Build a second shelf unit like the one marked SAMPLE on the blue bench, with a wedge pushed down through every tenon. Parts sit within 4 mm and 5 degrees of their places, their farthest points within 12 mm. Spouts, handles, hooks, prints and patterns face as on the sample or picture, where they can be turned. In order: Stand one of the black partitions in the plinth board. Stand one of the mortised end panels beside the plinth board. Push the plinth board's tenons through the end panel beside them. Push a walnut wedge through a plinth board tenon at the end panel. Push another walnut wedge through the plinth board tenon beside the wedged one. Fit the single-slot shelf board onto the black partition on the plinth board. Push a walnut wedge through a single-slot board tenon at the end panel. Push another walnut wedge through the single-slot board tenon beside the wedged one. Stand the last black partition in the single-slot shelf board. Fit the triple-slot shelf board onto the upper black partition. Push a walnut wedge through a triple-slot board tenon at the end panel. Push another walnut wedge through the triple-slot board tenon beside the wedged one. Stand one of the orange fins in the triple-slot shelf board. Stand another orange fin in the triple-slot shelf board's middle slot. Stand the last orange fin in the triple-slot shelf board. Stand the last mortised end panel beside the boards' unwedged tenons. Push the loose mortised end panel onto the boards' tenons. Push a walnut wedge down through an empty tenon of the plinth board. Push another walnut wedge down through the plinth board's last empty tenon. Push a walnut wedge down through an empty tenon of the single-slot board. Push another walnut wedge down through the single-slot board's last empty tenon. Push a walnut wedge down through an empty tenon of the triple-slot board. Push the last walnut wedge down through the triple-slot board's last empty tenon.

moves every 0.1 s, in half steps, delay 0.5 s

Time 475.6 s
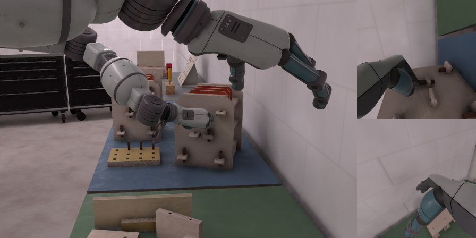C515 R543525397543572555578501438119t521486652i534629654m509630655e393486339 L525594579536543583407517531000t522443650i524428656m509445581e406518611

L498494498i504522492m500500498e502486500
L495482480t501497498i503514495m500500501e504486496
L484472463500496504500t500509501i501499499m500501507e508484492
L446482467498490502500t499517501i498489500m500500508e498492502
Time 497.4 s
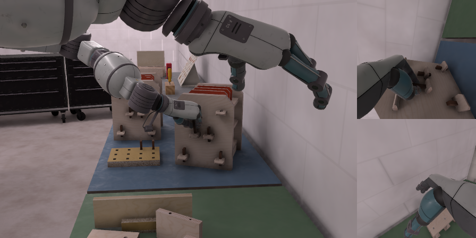C515 R543525397543572555578501438119t521486652i534629654m509630655e393486339 L515594582528564571404524517000t521455652i525431655m509445578e397519621

hold
L498502498
hold
L498504500
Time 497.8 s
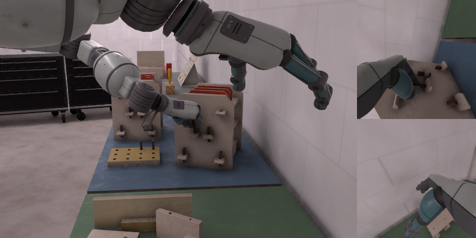C515 R544525397543572555578501438119t521486652i534629654m509630655e393486339 L515594582529564571404523518000t522455652i525431655m509445578e396518622

L500504500
L502506500e504496496
L502508498
L504510498
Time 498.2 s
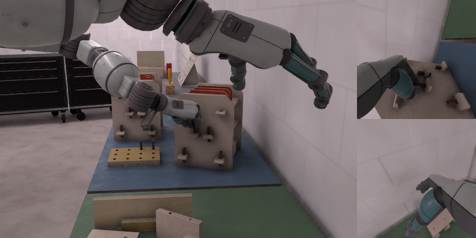C515 R544525397543572555578501438119t521486652i534629654m509630655e393486339 L515594582530565570405524519000t523455652i525431655m509445578e396518623

hold
hold
hold
hold
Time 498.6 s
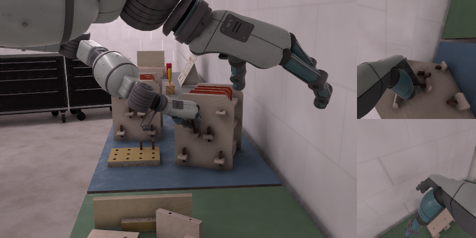C515 R544525397543572555578501438119t521486652i534629654m509630655e393486339 L515594582530565570405524519000t523455652i525431655m509445578e396518623

L502506500500502502500
L502502500500504502500
L500500500500506500500
L498498500500510500500
L498498500500510500500
L498498502500510500500
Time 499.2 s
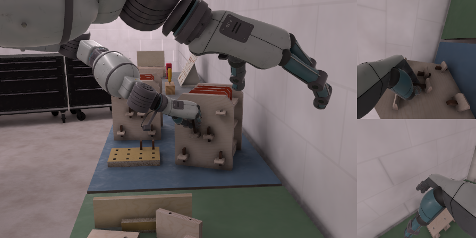C515 R543525397543572555578501438119t521486652i534629654m509630655e393486339 L515594582530565570405524519000t522455652i525431655m509445578e396518623

L498500502
hold
L498502500
hold
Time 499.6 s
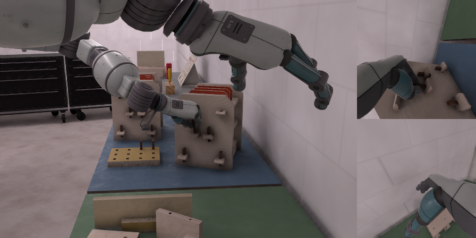C515 R544525397543572555578501438119t521486652i534629654m509630655e393486339 L515593582533564569406523523000t522455652i525431655m509445578e395517624

hold
hold
L498500502500504500500
L496500504500506500500
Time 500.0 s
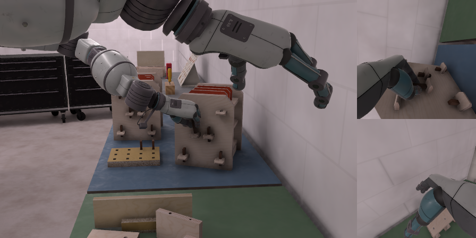C515 R544525397543572555578501437119t521486652i534629654m509630655e393486339 L515593582536564568407523527000t523455652i525431655m509445578e393517626

L496502504500506500500
L498502502
L498502502
L498502502
hold
L498502500
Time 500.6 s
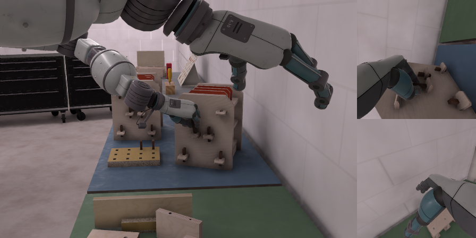C515 R544525397543572555578501438119t521486652i534629654m509630655e393486339 L514593583537564567407523529000t523455652i525431655m509445578e392516627

L498504500
hold
L500506502
L500508500500500502500
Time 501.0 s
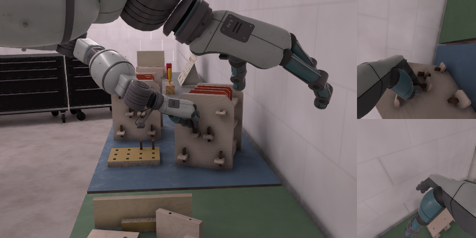C515 R544525397543572555578501438119t521486652i534629654m509630655e393486339 L514593583538564566408523531000t523455652i525431655m509445578e391516628

L502508500500500506500
L506508498501500512500
L508510498505500516500e521482483
L510510499505500518500
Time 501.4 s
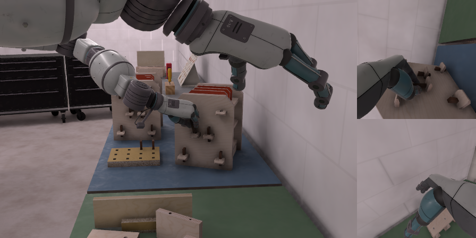C515 R544525397543572555578501438119t521486652i534629654m509630655e393486339 L514593583538564566408523531000t523455652i525431655m509445578e391516628

L510506499505500518500
L508502496503500516500
L504502498501500510500
hold
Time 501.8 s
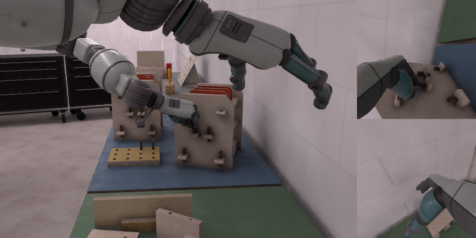C515 R544525397543572555578501438119t521486652i534629654m509630655e393486339 L514593583536565567407520531000t523455652i525431655m509445578e392516627

hold
L502500500t502487496
L502498502
L502498500500500498500
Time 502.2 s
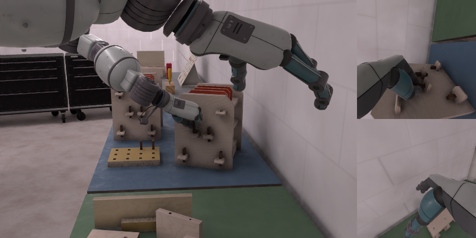C515 R544525397543572555578501438119t521486652i534629654m509630655e393486339 L515594582528566569405508531000t523455652i525431655m509445578e396512624

L500496500
L502498500500500496500
L502498500498500496500
L502502500498500496500
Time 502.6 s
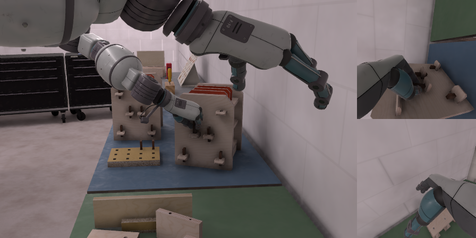C515 R544525397543572555578501438119t521486652i534629654m509630655e393486339 L515594582527567569405506531000t524455652i525431655m509445578e396512623

hold
hold
hold
hold
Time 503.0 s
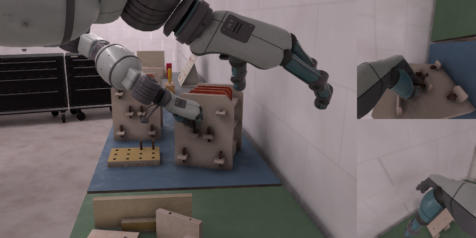C515 R544525397543572555578501438119t521486652i534629654m509630655e393486339 L516594582528567569405508531000t524455653i525432655m509445578e396512624

L500502500
L500504500
L500506500
hold
L500504500
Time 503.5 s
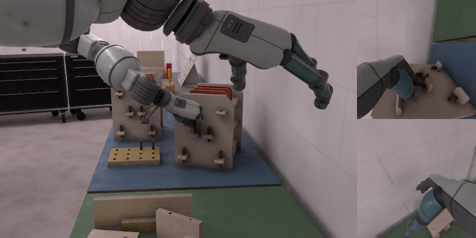C515 R544525397543572555578501438119t521486652i534629654m509630655e393486339 L516594582529567569405510531000t524455653i525432655m509445578e396513624

L500506502
hold
L500508502
L500510502
L500510502
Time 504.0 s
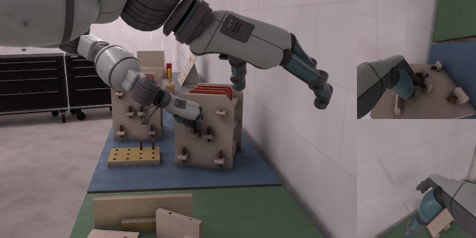C515 R544525397543572555578501438119t521486652i534629654m509630655e393486339 L516594582529566569405510531000t523455652i525432655m509445578e396513624

L500512502
hold
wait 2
L500506504
L500504504
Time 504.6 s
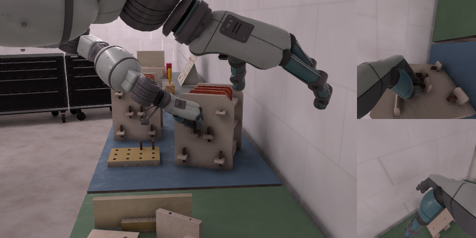C515 R544525397543572555578501438119t521486652i534629654m509630655e393486339 L516594582530566569405510531000t523455652i525431655m509445578e396513623

L500502504502500500500
L500500504504500498500
L500500502504500498500
L502502502504500498500t501487496i502516494
hold
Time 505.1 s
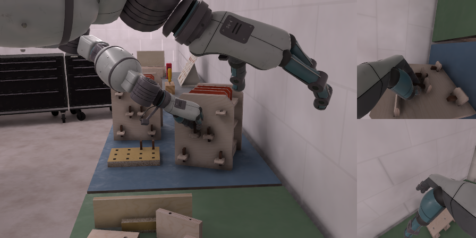C515 R544525397543572555578501438119t521486652i534629654m509630655e393486339 L516594582530566569405510531000t522455652i525431655m509445578e396513623

L500504504
L500506504
hold
L502508504
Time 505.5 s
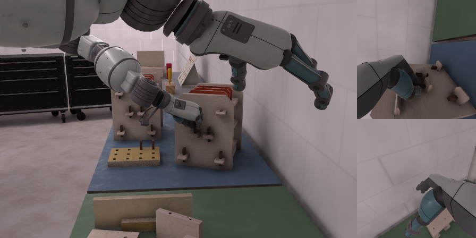C515 R544525397543572555578501437119t521486652i534629654m509630655e393486339 L516594582530565570406510531000t523455652i525432655m509445578e396514623

L502510504
L502512504e506498496
L502514504
hold
L502514506
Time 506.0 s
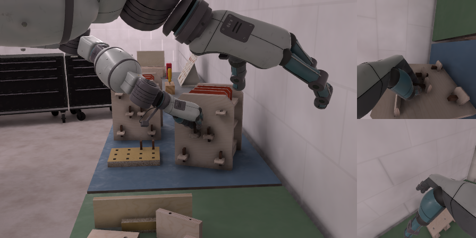C515 R544525397543572555578501438119t521486652i534629654m509630655e393486339 L516594582531564570406510531000t523455652i525432655m509445578e396514623

hold
hold
hold
L502510506
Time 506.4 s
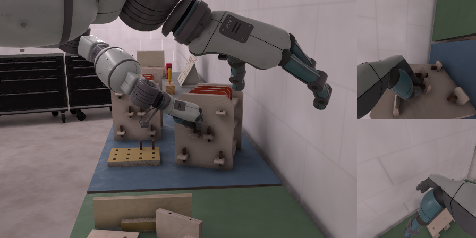C515 R543525397543572555578501437119t521486652i534629654m509630655e393486339 L516595582531564571406511531000t521455652i525432655m509445578e397513623

L502506506
L502504506
L500500506
L500498506
L502498506
hold
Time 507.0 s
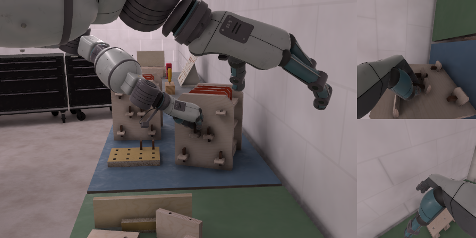C515 R543525397543572555578501438119t521486652i534629654m509630655e393486339 L516595582531564571406510531000t521455652i525432655m509445578e397514623

hold
hold
hold
L500498504
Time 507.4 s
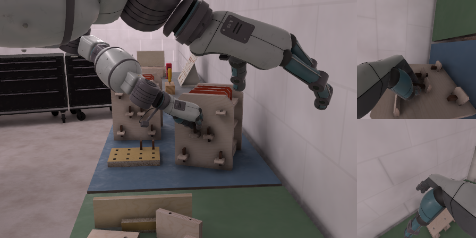C515 R544525397543572555578501438119t521486652i534629654m509630655e393486339 L516595582530564570406510532000t522455652i525432655m509445578e397513623

L500498502
hold
L500496500
hold
hold
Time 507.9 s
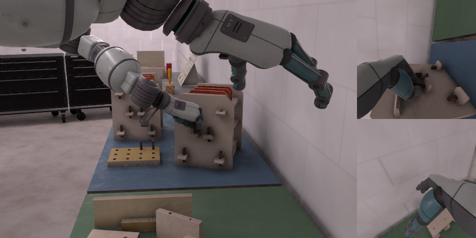C515 R544525397543572555578501437119t521486652i534629654m509630655e393486339 L516595582530564570406510531000t522455652i525432655m509445578e396513623

hold
L500498500t501493498i501508497
L500500500t499500500i500499500
L500502500t500501500
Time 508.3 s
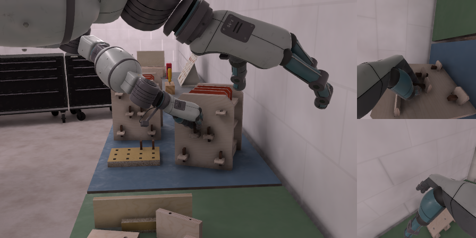C515 R544525397543572555578501438119t521486652i534629654m509630655e393486339 L516594582530564571406510531000t522455653i525432655m509445578e396513623

L500502500502498500500
L498500498506498498500t500501500i500500499
L498496496508498496500t499501500i500499500
L498494494510498495500t499505500i499495500m500500501
L498492494510496493500t499507500i499491500m500500502
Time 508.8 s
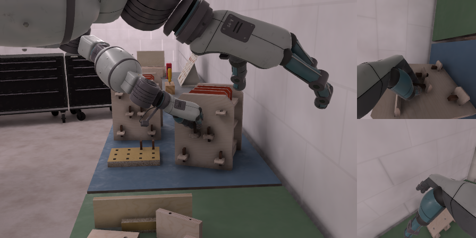C515 R544525397543572555578501438119t521486652i534629654m509630655e393486339 L516594582530564571406510531000t523456653i525431655m509445578e396513623

L496494494512496493500i499493500m500501509
L496492494512496495500t499502500i499497500m500501506
L498492494512496495500t499499500m500503506
L498492496512496493500t500498501m500502505
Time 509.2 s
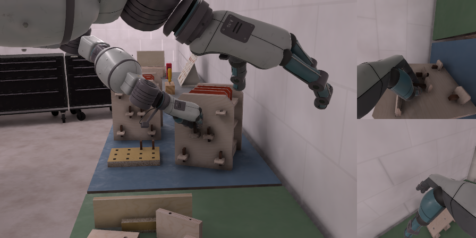C515 R544525397543572555578501438119t521486652i534629654m509630655e393486339 L516594582530561573405510531001t523458653i525429655m509445578e397514622

L498494496512496493500t500498500
L498494496510496495500e513498485
L500490494508492496500m500499502
L502488494504488498500
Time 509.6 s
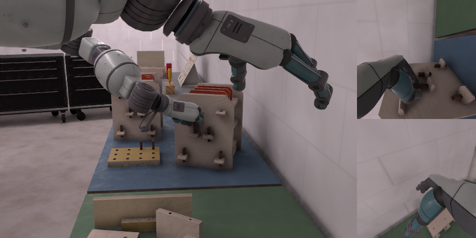C515 R544525397543572555578501437119t521486652i534629654m509630655e393486339 L515592581531554578405513529010t522464653i524422655m509446585e399515620

L502490494502484500500m500499502
L502488494502484500500m500499502
L502484492500484500500
L502486494500482500500i500503500
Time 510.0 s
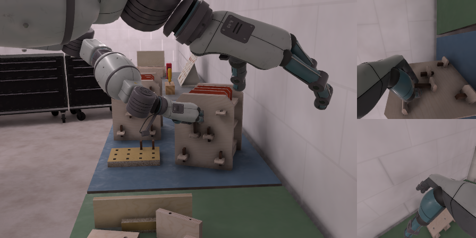C515 R544525397543572555578501438119t521486652i534629654m509630655e393486339 L515590580531546583405515528007t522462653i523422655m509448590e401515617

L502488494500484500500t500496500i501506500
L500490494500486500500i501506500
L500492498500488500500i501506500
L500496500500490500500t500496500i501506500
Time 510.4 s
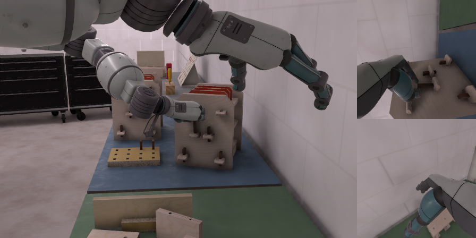C515 R544525397543572555578501438119t521486652i534629654m509630655e393486339 L515587579524544587403515519007t522462653i523422655m509447592e405515613

L500498500502492500500i501506500
L500498502500492500500t499496500i500505499e511498487
L500500500500492500500t499496500
L500498502500490500500t500496500i500502500
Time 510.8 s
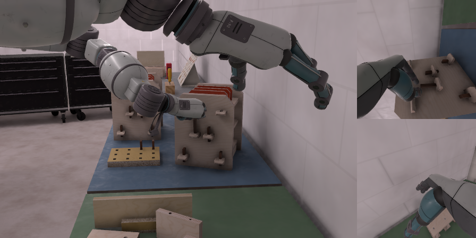C515 R544525397543572555578501437119t521486652i534629654m509630655e393486339 L515585578514544588401515508002t522459653i524427655m509446593e408516609

L498500500500492500500t500496500
L498498502500492500500t500496500i500501500
L498500504500494500500t500497499i500504499m500500499
L498500504500494500500t501496499i501505499m500500497
